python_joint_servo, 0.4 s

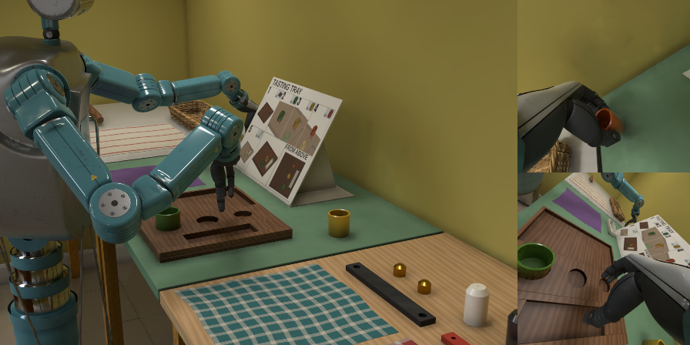R joints 43 39 -24 111 78 -90 -35, 458 -184 890, 0 2 -100, 22 98 2, 74, tips 15 2 124, 21 91 125, 4 91 126. L joints 63 43 -25 46 34 -60 18, 645 562 838, 0 0 -100, -87 -50 0, 38, tips 15 -16 125, 21 -70 125, 4 -67 126. Torso joints 250. Base. Camera 330 -1631 1400, 14 95 -30, 99 -15 -2
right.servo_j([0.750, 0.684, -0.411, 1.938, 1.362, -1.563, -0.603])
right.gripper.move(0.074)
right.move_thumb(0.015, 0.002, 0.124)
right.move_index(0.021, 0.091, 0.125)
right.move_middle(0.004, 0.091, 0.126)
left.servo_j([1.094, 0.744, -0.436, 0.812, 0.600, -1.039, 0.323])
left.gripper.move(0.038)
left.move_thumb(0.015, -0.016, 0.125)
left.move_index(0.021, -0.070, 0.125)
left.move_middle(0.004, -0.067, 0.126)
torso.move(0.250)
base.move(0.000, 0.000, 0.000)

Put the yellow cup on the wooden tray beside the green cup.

right.servo_j([0.850, 0.614, -0.434, 1.746, 1.184, -1.484, -0.450])
right.gripper.move(0.075)
right.move_middle(0.004, 0.092, 0.126)
left.servo_j([1.114, 0.764, -0.431, 0.860, 0.602, -1.100, 0.329])
left.gripper.move(0.020)
left.move_thumb(0.016, -0.030, 0.123)
left.move_index(0.020, -0.061, 0.123)
left.move_middle(0.004, -0.062, 0.124)
